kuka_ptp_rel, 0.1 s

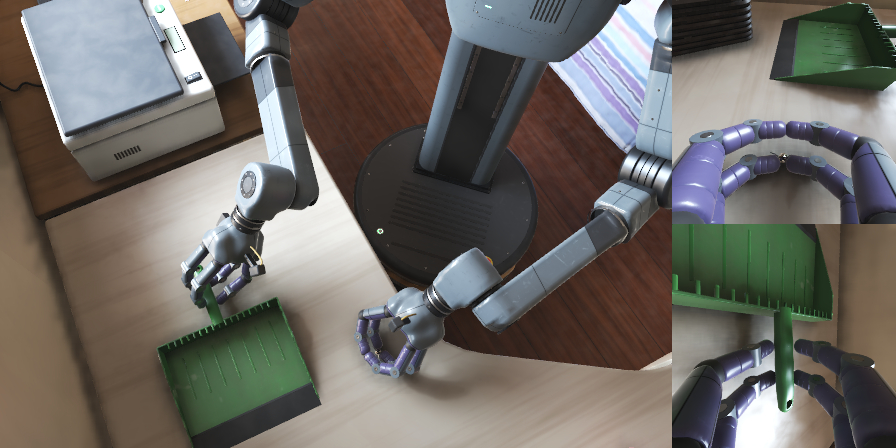R joints 3 49 -27 108 6 -66 80, 670 -416 800, 59 -31 -74, 55 -52 66, 25, tips 22 -21 176, 22 23 176, -22 18 175, -22 -19 175. L joints 24 20 -39 87 -145 51 -97, 681 -77 770, 52 -46 -72, -66 -75 0, 0, tips 22 9 155, 22 -6 155, -22 -13 155, -22 12 156. Torso joints 639. Camera 934 -67 1860, -41 -13 -90, -32 95 1

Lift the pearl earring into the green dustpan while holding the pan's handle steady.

R: GRIP(10.1)
L: PTP_REL {A1 -0.15, A2 -0.24, A3 0.76, A4 0.86, A5 -0.25, A6 1.14, A7 -0.08}
